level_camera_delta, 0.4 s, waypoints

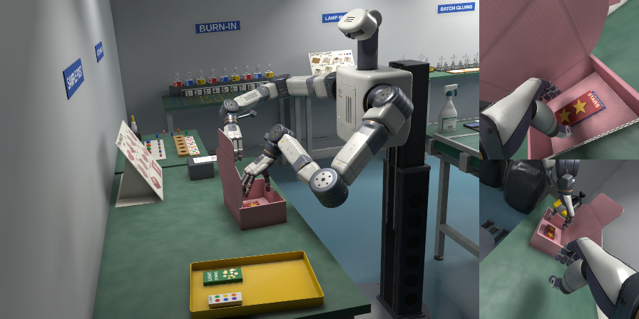R -48 602 1874, 2 98 -18, 10 -18 -98, 36, tips 15 22 124, 21 72 125, 4 72 125, -12 73 122, -27 75 109. L 15 652 1615, 0 100 1, 96 0 28, 76, tips 15 -1 125, 21 -92 125, 4 -92 125, -12 -93 121, -28 -94 107. Base. Camera 1544, -2 31 95, 100 7 0

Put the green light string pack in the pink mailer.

R500500500500500500499t500500500i500499500r500501500l500500500 L554466352500458500501t500500500i500500500m500500500r500500500l500500500
